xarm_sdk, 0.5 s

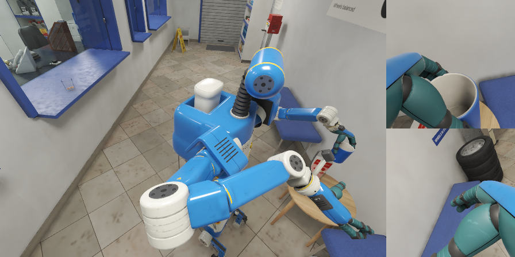R 469 -165 1214, 63 69 -35, 64 -72 -28, 96, tips 15 -12 123, 21 106 124, 4 106 125. L 534 378 1009, 37 -32 -87, -71 -70 -4, 72, tips 15 0 125, 21 -86 126, 4 -88 126. Base. Camera 229 -606 1665, -42 63 -66, 81 59 4
right.set_servo_cartesian([469.5, -165.4, 1214.3, -141.7, -63.4, 6.3])
right.set_gripper_position(850)
right.move_thumb(15.0, -12.0, 123.1)
right.move_index(21.2, 105.6, 124.3)
right.move_middle(4.0, 106.3, 125.3)
left.set_servo_cartesian([533.7, 378.0, 1009.3, -177.5, -29.4, -46.4])
left.set_gripper_position(637)
left.move_thumb(14.8, 0.0, 125.5)
left.move_index(21.3, -86.2, 125.6)
left.move_middle(3.9, -87.8, 126.4)
base.move(0.0, 0.0, 0.0)

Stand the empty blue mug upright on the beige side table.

right.set_servo_cartesian([468.8, -166.0, 1165.7, -141.6, -63.5, 6.3])
left.set_servo_cartesian([533.6, 378.6, 961.3, -177.4, -29.3, -46.4])
left.set_gripper_position(504)
left.move_thumb(16.6, -31.0, 126.3)
left.move_index(20.2, -55.8, 120.4)
left.move_middle(5.5, -71.7, 123.9)
base.move(0.3, 0.0, 0.0)
